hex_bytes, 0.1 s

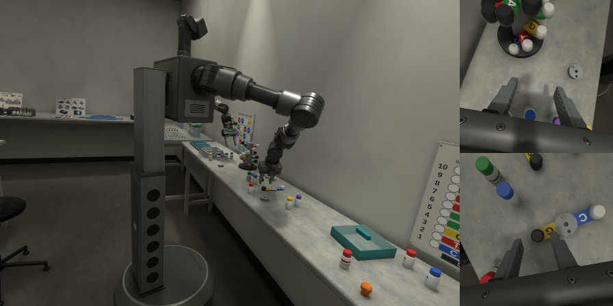R 225 410 1131, -5 91 40, 99 0 13, 43. L 42 331 1638, 26 84 -47, -88 1 -47, 58. Base. Camera 467, 2 24 97, 100 -9 0

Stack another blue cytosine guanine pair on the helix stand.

80780582E8008008009B18008008008008008007A1800800800
